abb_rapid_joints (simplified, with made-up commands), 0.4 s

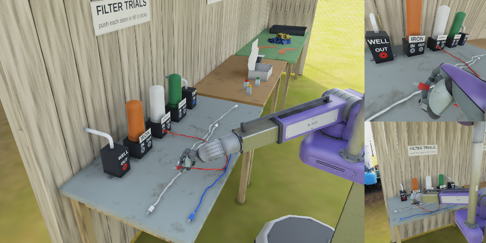R joints -58 82 142 -45 -66 121, 533 539 61, 31 38 -87, 76 -65 -1, 0, tips 18 36 104, 19 59 104, 7 32 69, -8 29 64, -17 31 56. Torso joints 674. Base. Camera -72 1285 837, 54 -69 -48, -79 -62 -1
MoveAbsJ [-58.0,82.2,141.7,-44.7,-66.5,121.2], v10, fine, tool0;
g_MoveTo 0.0;
Set_thumb [18.5,36.0,103.7];
Set_index [18.8,59.4,103.6];
Set_middle [7.1,32.3,69.4];
Set_ring [-8.0,28.5,63.6];
Set_little [-17.1,31.0,56.0];
Set_torso [673.6];
Set_base [0.0,0.0,0.0];

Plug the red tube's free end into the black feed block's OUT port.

MoveAbsJ [-57.8,82.8,162.3,-45.6,-74.7,127.9], v300, fine, tool0;
Set_thumb [20.0,51.4,93.8];
Set_index [22.8,41.8,91.7];
Set_middle [7.1,31.3,67.9];
Set_ring [-8.0,28.5,61.6];
Set_little [-16.3,31.0,54.2];
Set_base [0.0,0.1,0.0];
